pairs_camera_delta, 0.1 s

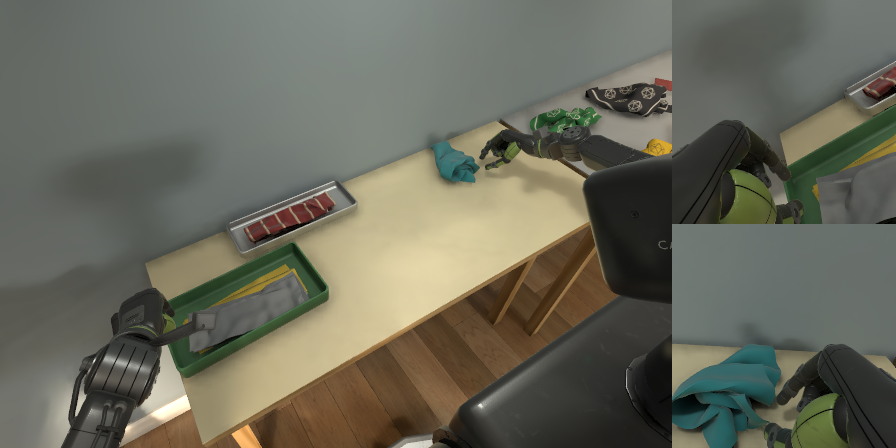R 413 -173 1094, -57 52 63, -22 -84 50, 10, tips 15 29 124, 16 65 126, 7 43 74, -10 40 66, -22 39 60. L -279 167 684, 4 41 91, 50 78 -37, 10, tips 15 -29 124, 15 -65 125, 7 -44 75, -10 -40 66, -21 -39 59. Base. Camera 1515, -2 -68 -74

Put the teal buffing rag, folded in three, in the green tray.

R: position x=-5 y=+6 z=+4 grip=+1 thumb thumb_x=+0 thumb_y=-1 thumb_z=+0 index index_x=-1 index_y=+0 index_z=+0 middle middle_x=+0 middle_y=+0 middle_z=+0 ring ring_x=+0 ring_y=+0 ring_z=-1 little little_x=+1 little_y=+0 little_z=-1 | L: position x=+0 y=+0 z=+0 rotation rx=+0.0 ry=+0.1 rz=+0.0 grip=-1 thumb thumb_x=+0 thumb_y=+0 thumb_z=+0 index index_x=+0 index_y=+0 index_z=+0 middle middle_x=+0 middle_y=+0 middle_z=+0 ring ring_x=+0 ring_y=+0 ring_z=+0 little little_x=+0 little_y=+0 little_z=+0 | base forward=+0 left=+0 turn_left=+0.0
